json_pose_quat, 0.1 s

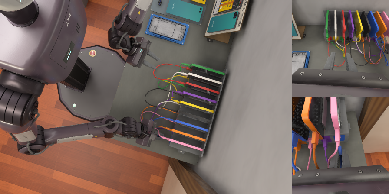R 496 -194 36, 67 1 -74, 2 -100 0, 8. L 375 88 181, 73 -7 -68, -9 -100 0, 28. Base. Camera 429 -171 1334, -4 10 -99, 95 31 0
{"right": {"position": [0.496, -0.194, 0.036], "rotation": [0.002, -0.933, -0.007, -0.360], "gripper": 0.008}, "left": {"position": [0.375, 0.088, 0.181], "rotation": [0.018, 0.917, -0.044, 0.397], "gripper": 0.028}, "base": [0.000, 0.000, 0.000]}

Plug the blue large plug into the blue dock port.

{"right": {"position": [0.503, -0.194, 0.036], "rotation": [0.002, -0.933, -0.007, -0.361], "gripper": 0.000}, "left": {"position": [0.376, 0.087, 0.181]}}
